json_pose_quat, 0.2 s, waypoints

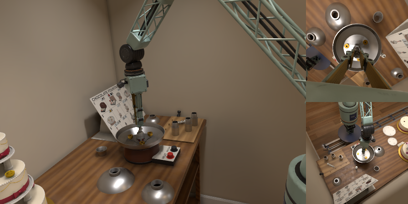R 770 -244 196, 0 0 -100, 65 -76 0, 22. Camera 286 708 665, 37 -87 -33, -93 -36 -7
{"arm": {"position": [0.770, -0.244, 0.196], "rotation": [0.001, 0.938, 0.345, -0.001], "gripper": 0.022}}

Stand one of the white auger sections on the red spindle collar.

{"arm": {"position": [0.770, -0.244, 0.191], "gripper": 0.011}}
